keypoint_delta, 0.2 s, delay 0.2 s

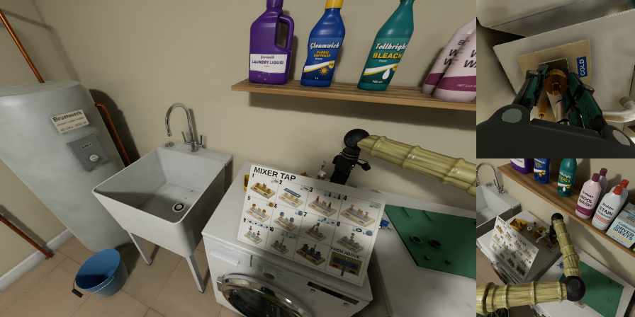R 475 540 595, 0 100 0, -78 0 -63, 38. Base. Camera 1478, 0 56 83, 100 0 0

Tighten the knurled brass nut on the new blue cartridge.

R501502499503499455496499542 B500500500
